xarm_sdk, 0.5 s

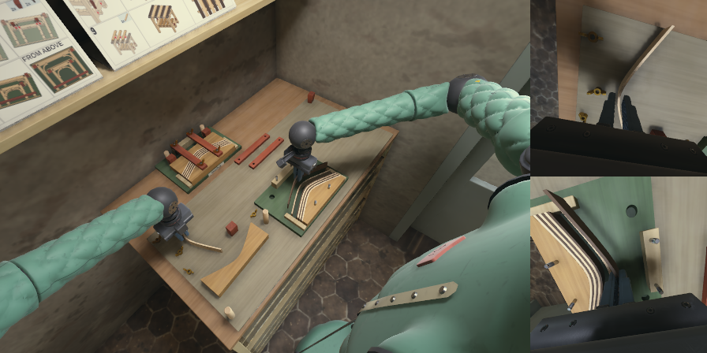R 609 -238 92, -1 5 -100, 99 15 0, 4. L 713 205 68, 0 0 -100, 15 -99 0, 13. Base. Camera 199 224 914, 48 -36 -80, -66 -75 -5
right.set_servo_cartesian([609.3, -238.0, 91.5, -179.8, -3.0, 98.8])
right.set_gripper_position(32)
left.set_servo_cartesian([713.0, 205.2, 68.3, -179.8, 0.0, 8.9])
left.set_gripper_position(102)
base.move(0.0, 0.0, 0.0)

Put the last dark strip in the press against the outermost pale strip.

right.set_servo_cartesian([608.6, -240.7, 62.4, -179.5, -3.6, 98.6])
right.set_gripper_position(1)
left.set_servo_cartesian([711.1, 203.1, 49.7, -179.9, -0.1, 8.9])
left.set_gripper_position(156)
base.move(-0.1, 0.0, 0.0)
